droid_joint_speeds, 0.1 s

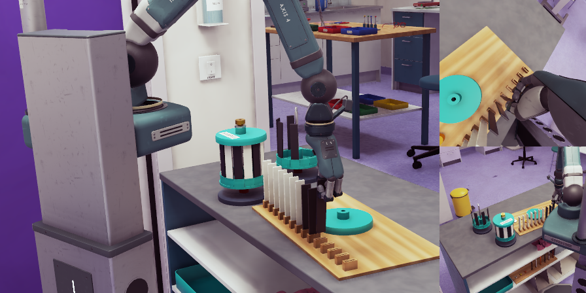R joints 59 37 121 22 61, 299 -322 147, 30 52 -80, -39 -70 -60, 0, tips 17 49 120, 22 57 98, 4 61 103. Torso joints 767. Base. Camera -900 -1119 628, 71 65 -25, 66 -75 -6

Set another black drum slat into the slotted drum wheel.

[-0.28, -0.03, -0.19, 0.22, 0.22, 1.00, 0.000, 0.000, 0.000, 0.000, 0.000, 0.000, 0.000, 0.000, 0.000, 0.000, 0.000, 0.000, 0.00]
